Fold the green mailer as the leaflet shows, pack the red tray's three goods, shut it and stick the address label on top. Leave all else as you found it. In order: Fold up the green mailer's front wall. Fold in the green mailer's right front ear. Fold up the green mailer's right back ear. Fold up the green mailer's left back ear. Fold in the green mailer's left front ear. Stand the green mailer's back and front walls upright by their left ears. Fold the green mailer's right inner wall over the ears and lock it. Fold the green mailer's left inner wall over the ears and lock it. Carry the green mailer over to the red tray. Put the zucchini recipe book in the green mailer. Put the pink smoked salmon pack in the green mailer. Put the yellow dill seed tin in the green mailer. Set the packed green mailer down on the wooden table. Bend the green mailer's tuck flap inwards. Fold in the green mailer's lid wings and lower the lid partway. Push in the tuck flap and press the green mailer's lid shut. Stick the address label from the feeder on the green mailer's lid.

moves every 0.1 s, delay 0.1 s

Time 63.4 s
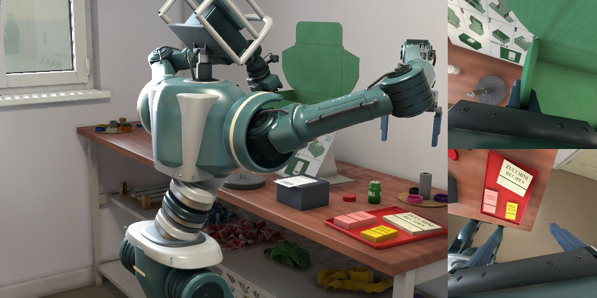C513 R613579617500600501587501451110e589539547 L542579732543586528555499417009e451543747

B499494499
B499495499
hold
B500499500
hold
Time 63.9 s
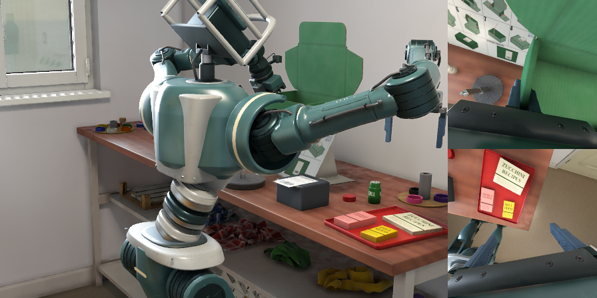C513 R615579613500600501587501451110e590539544 L544579729543586528555500417009e453543745

hold
hold
hold
R507520514500488500500 L500511499
R515539528500476500500 L501523499
R519548534500471500500 L503531499
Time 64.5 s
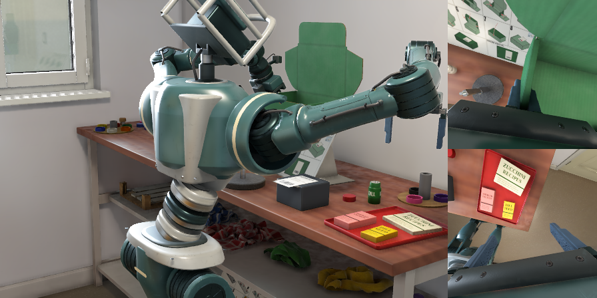C513 R616582616500600501590500457110e592540546 L544580729543586528555499417009e453543745

R518547534500471500500e515511532 L502532498
R518547533500471500500e514512535 L501533497
R518547534501471499500e513516535 L502534498
R518547534501471499500e511518536 L502534498
R517543531501473499500 L502532498
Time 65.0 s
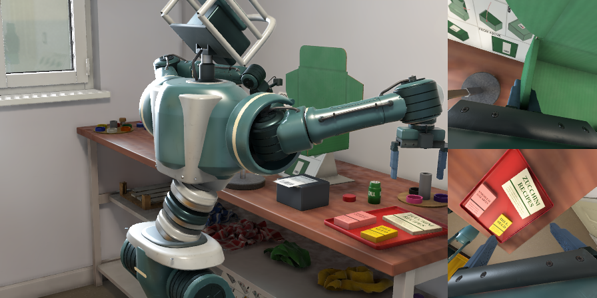C513 R626608634499600500599501511110e600547564 L545599728543586528555500417009e455549747

R510526519501484500500 L501529498
L501526497
R501499500501499499500 L500514498
R501499500500500499500 L500504499
hold
